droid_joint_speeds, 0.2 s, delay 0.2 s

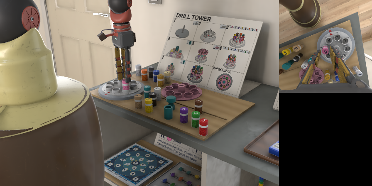R joints -20 18 40 92 0 29 39, 524 183 91, 0 0 -100, 31 95 0, 36. Torso joints 305. Base. Camera -297 -745 550, 64 66 -40, 71 -71 -5

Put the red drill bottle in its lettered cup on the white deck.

[0.25, -0.13, 0.03, 0.14, 0.01, -0.01, -0.19, 0.73, 0.000, 0.000, 0.000, 0.00]
